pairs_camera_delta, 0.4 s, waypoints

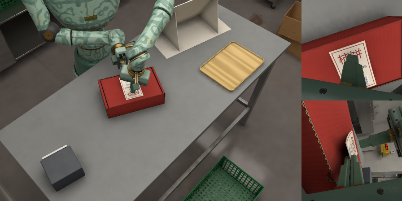R -103 -106 1337, 30 89 -35, 7 -38 -92, 0. L -74 -45 1276, -13 56 82, -97 -24 1, 0. Base. Camera 1113, 0 -59 -81

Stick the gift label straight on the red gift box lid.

L: position x=+0 y=+12 z=+16 rotation rx=-0.1 ry=+0.0 rz=-0.1 | base forward=+0 left=+0 turn_left=+0.0
